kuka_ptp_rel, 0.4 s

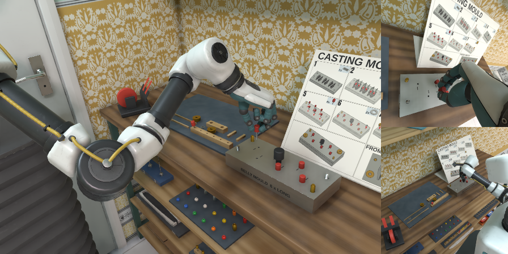R joints 17 47 103 21 -88 52, 482 -514 143, 4 2 -100, 70 -72 1, 6, tips 15 36 125, 24 57 126, 6 58 126, -10 41 60, -22 40 55. Torso joints 332. Base. Camera -100 -854 522, 63 61 -48, 65 -75 -10

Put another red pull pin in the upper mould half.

PTP_REL {A1 -2.71, A2 -3.04, A3 -3.64, A4 -3.29, A5 5.69, A6 -0.53}
GRIP(0.0)
